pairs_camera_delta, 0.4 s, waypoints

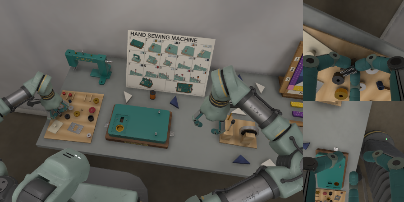R 202 81 863, -1 56 83, -48 72 -49, 41, tips 0 -29 147, 25 15 146, -25 15 146. L -458 58 1198, -1 56 83, -72 -58 39, 11, tips 0 12 129, 14 -5 131, -14 -4 132. Base. Camera 1047, 1 -56 -83

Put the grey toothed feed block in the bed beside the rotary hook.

R: position x=+0 y=+0 z=+0 rotation rx=+0.0 ry=+0.2 rz=+0.3 grip=+1 thumb thumb_x=+0 thumb_y=+1 thumb_z=-1 index index_x=+0 index_y=+0 index_z=+0 middle middle_x=+0 middle_y=+0 middle_z=+0 | L: position x=+1 y=-4 z=-6 grip=-11 thumb thumb_x=+0 thumb_y=-1 thumb_z=+0 index index_x=-13 index_y=+2 index_z=-8 middle middle_x=+13 middle_y=+2 middle_z=-9 | base forward=+0 left=-1 turn_left=+0.0
